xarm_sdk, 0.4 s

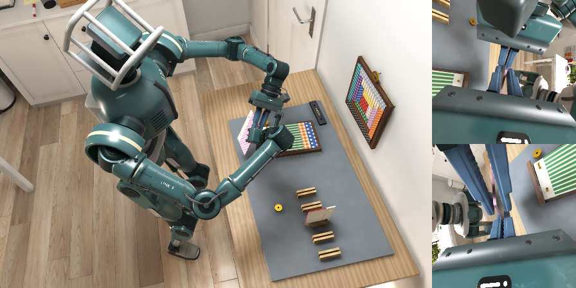R 417 16 199, -53 42 -74, 85 20 -49, 3. L 433 42 236, -24 -68 -69, -84 -20 50, 14. Base. Camera 561 -698 1237, -21 53 -82, 97 21 -11
right.set_servo_cartesian([417.3, 16.1, 198.5, -146.3, -27.8, 86.2])
right.set_gripper_position(23)
left.set_servo_cartesian([433.1, 42.1, 236.2, 144.2, -31.8, -55.5])
left.set_gripper_position(108)
base.move(0.0, 0.0, 0.0)

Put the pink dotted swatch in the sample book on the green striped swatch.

right.set_servo_cartesian([417.2, 16.2, 198.6, -146.3, -27.8, 86.2])
right.set_gripper_position(0)
left.set_servo_cartesian([433.3, 41.3, 235.9, 144.3, -31.4, -55.6])
left.set_gripper_position(0)
base.move(-0.1, -0.1, 0.0)
